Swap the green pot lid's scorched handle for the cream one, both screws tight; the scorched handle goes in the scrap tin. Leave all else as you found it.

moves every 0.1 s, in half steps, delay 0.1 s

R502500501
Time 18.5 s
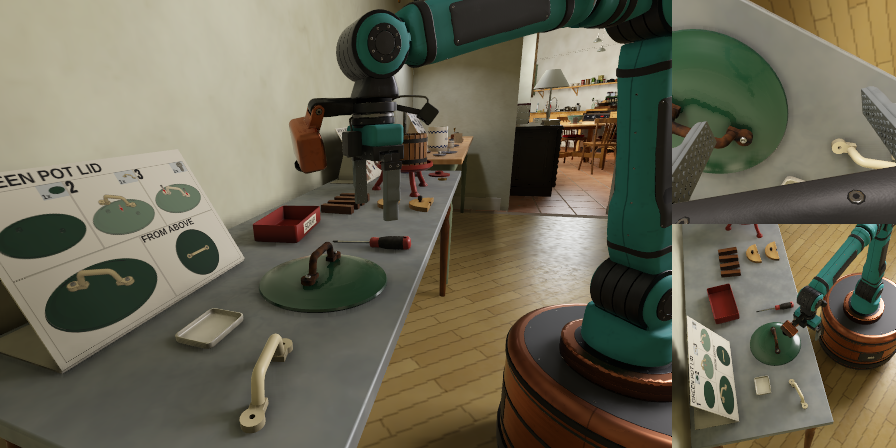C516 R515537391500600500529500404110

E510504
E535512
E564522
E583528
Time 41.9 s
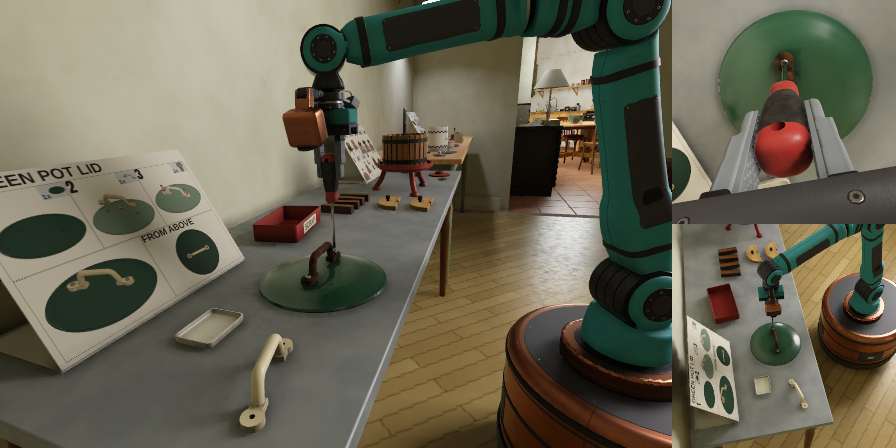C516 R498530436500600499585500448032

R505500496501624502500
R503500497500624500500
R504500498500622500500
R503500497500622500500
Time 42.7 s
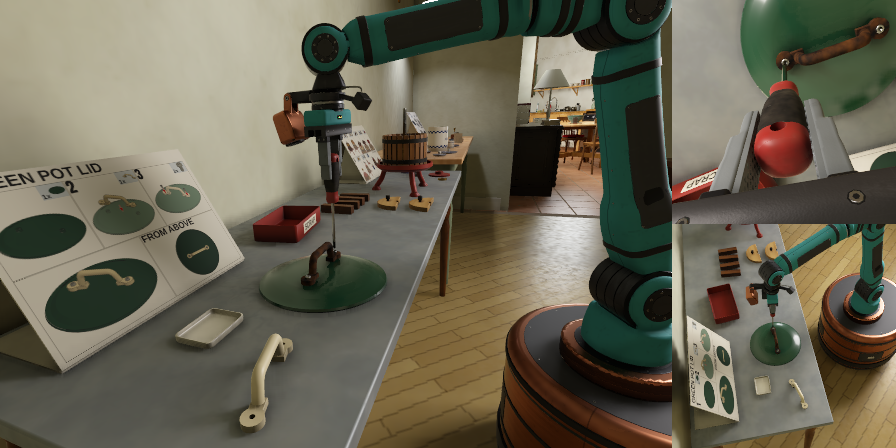C516 R498530435500600500436500423032

R500500497500622500500
R500500497500622500500
R498500499500622500500
R498502499500616500500
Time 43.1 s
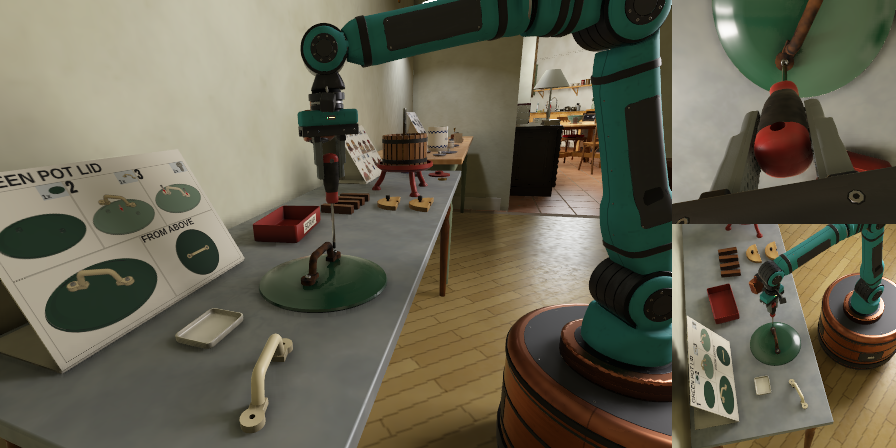C516 R498530435500600500400500493032

R500510500500578500500
R502518500500528500500
R504516499500462500500
R504508499500414500500
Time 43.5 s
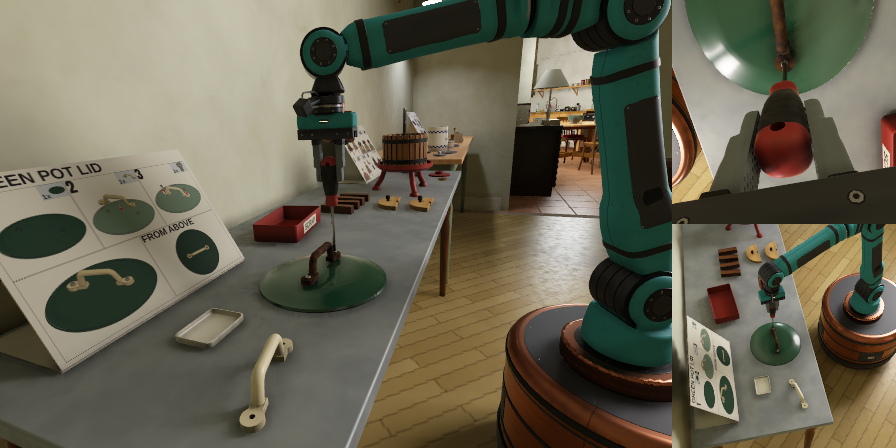C516 R498532435500600500403500524032

R504506501500386498500
R504506502500378498500
R506506503500376500500
R506506502500376500500
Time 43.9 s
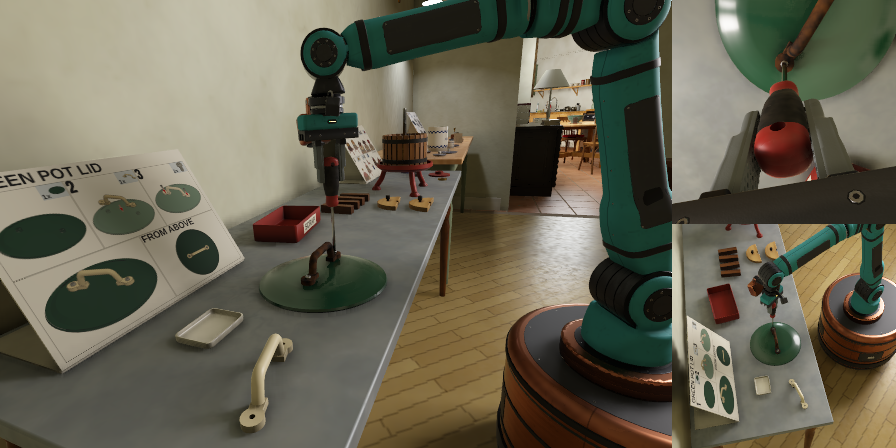C516 R498532435500600500416500446031

R505506503500376500500
R503506503501376499500
R502506503502374499500
R502506504500374500500
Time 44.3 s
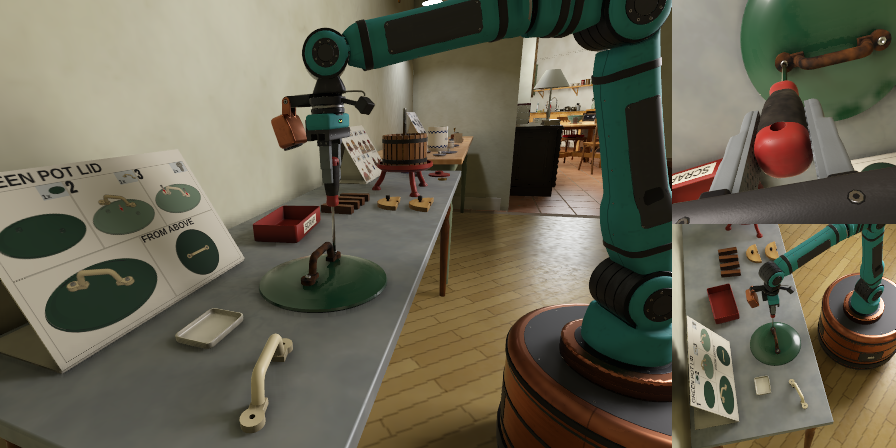C516 R498532435500600500471500404031

R503506506500376500500
R502506504500376500500
R501506504500376498500
R498506504501376498500
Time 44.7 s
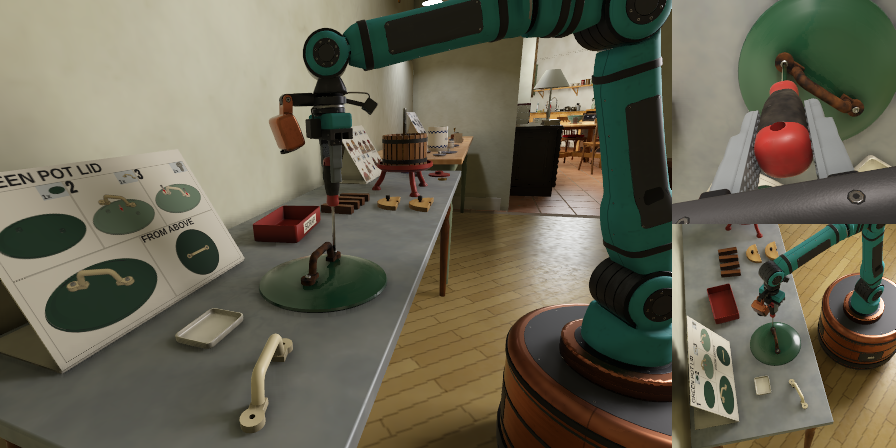C516 R498532436499600500559500419031

R499506504501376498500
R500506503500376500500
R499506503500376500500
R498506501502376499500
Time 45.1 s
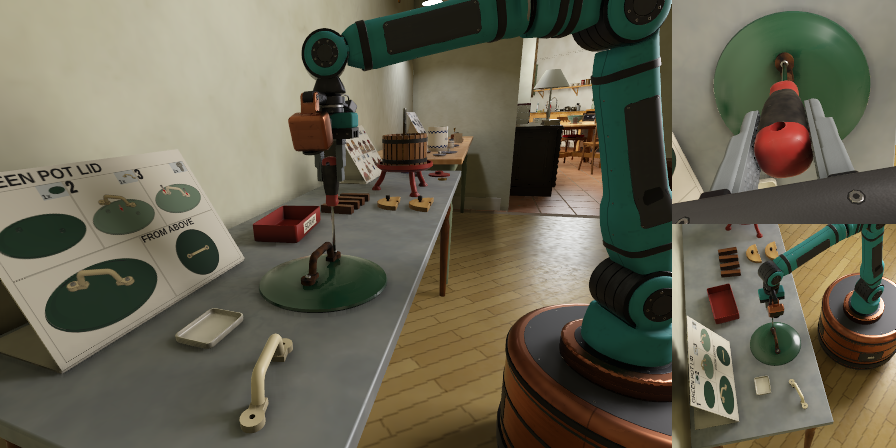C516 R498532436499600499599501486031

R498506500502376500500
R498506500502376498500
R498506499501376498500
R498506499501376498500
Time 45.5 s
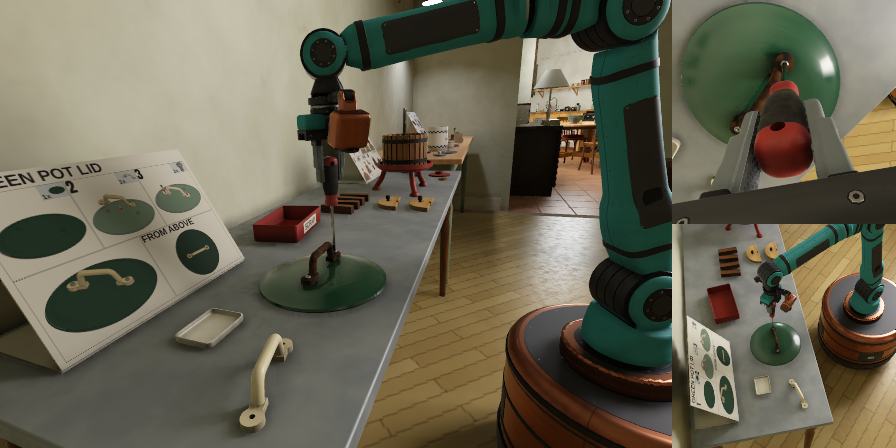C516 R497532436500600500579500562031

R500506497500374500500
R500506497500382500500
R501506497500420500500
hold
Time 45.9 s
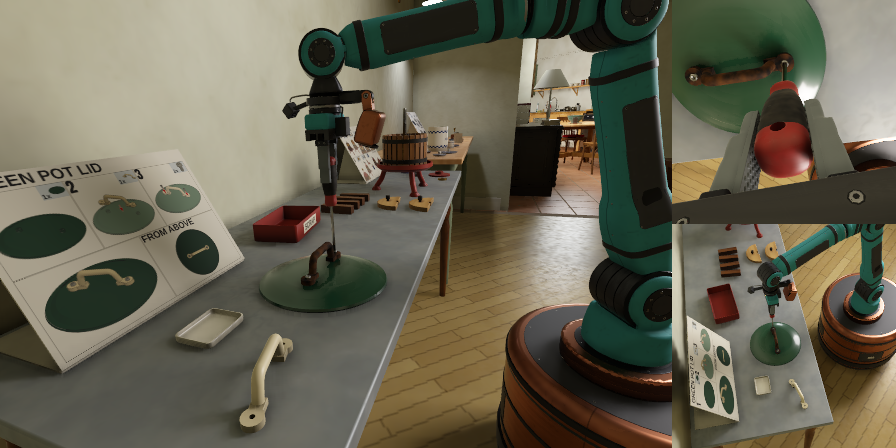C516 R497531436500600500523500597031

R502506500500490500500
hold
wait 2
R502496500
R502486502500508500500
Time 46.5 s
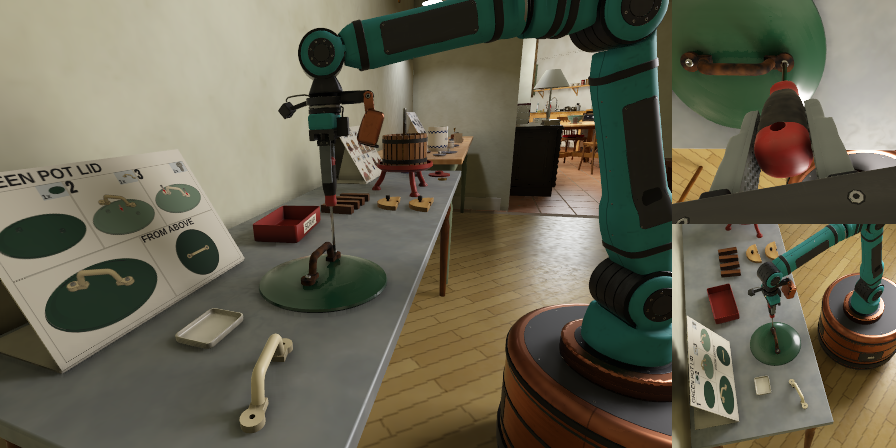C516 R497531436500600500514500599031

R502486502500544500500
R503492504500586500500
R503498503500614500500
R503498503500622500500
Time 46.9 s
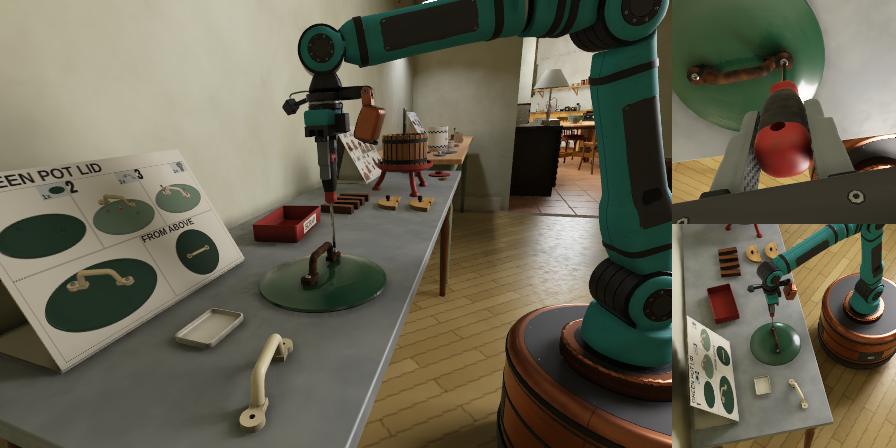C516 R497530436500600500540500592031

R504498502501622502500
R504500501501622501500
R506500501499622502500
R506500500499622502500
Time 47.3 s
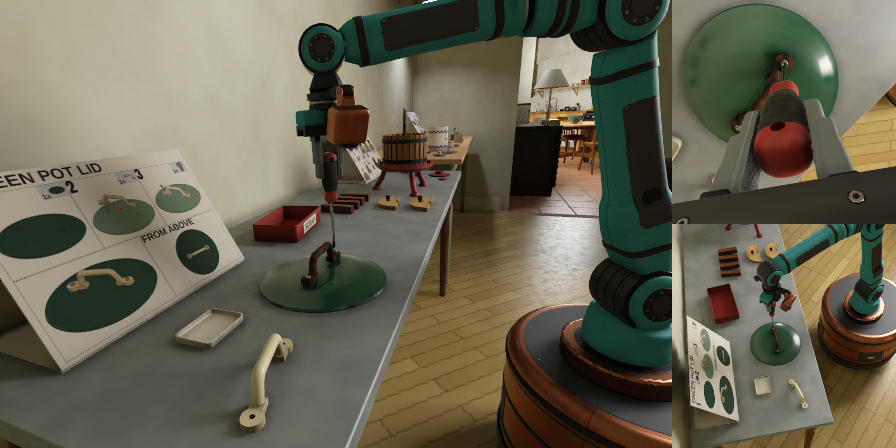C516 R497530436500600500597500525031

R506500501500622500500
R506500500500622500500
R506500499500622500500
R505500497501622502500
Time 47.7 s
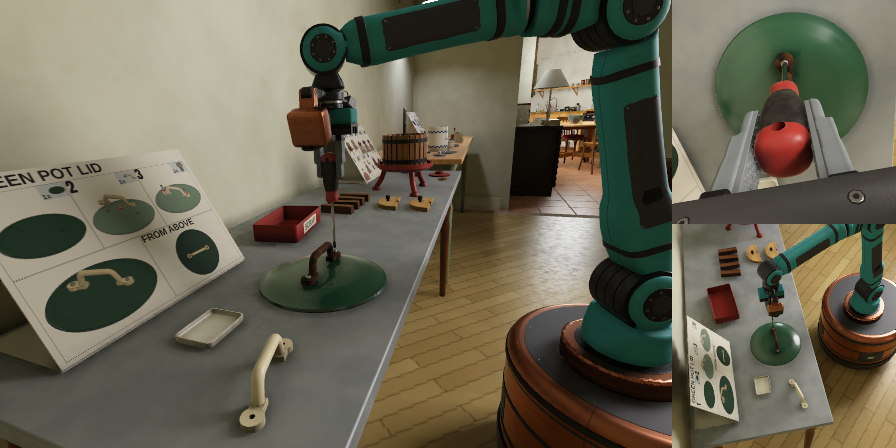C516 R498530437500600500590500457031

R505500496501622502500
R503500497500622500500
R502500497500622500500
R501500496500624500500
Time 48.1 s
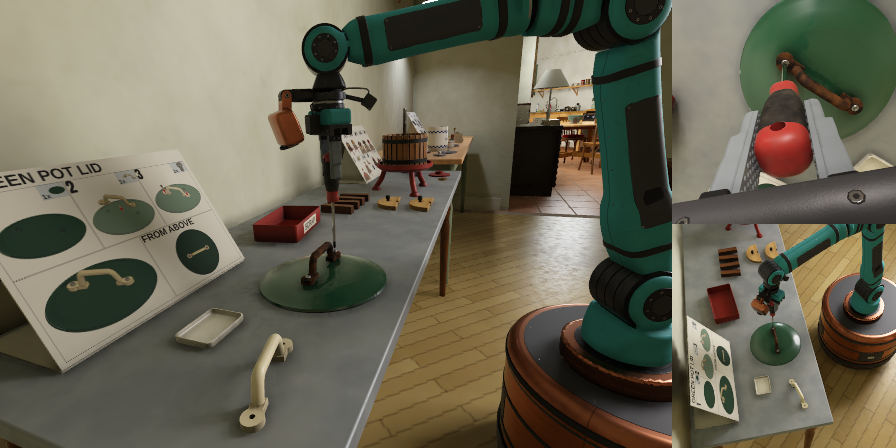C516 R498530436500600500521500402031

R502500496502624500500
R502500496502622500500
R501500498500622500500
R501500497501622502500
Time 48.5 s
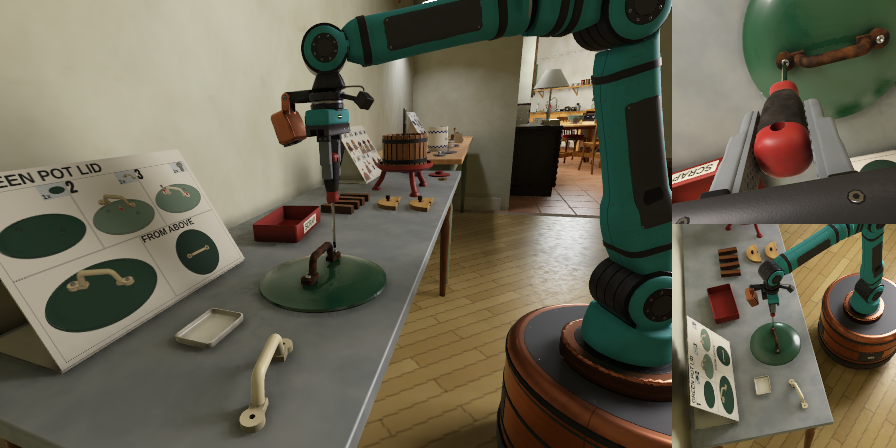C516 R498530435500600500452500412031

R500500497501622502500
R500500497500622500500
R498500499500622500500
R498500499501616498500
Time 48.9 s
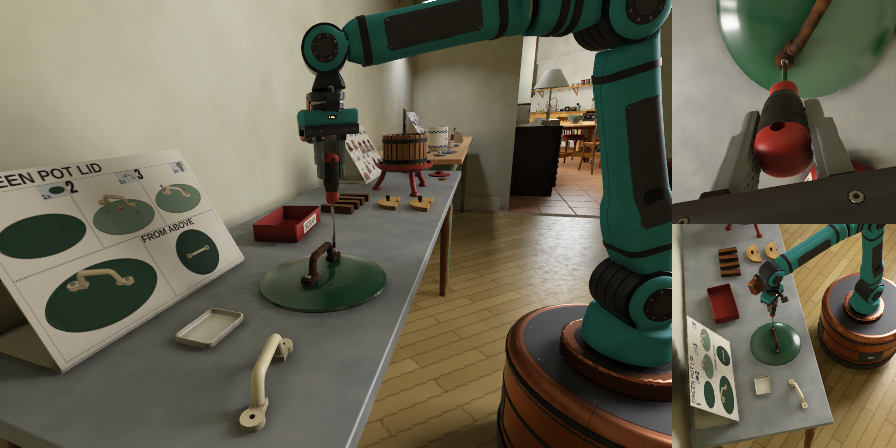C516 R498530435500600500404500474031

R500510498500578498500
R500520500500528500500
R502518500500462500500
R504508501500414500500
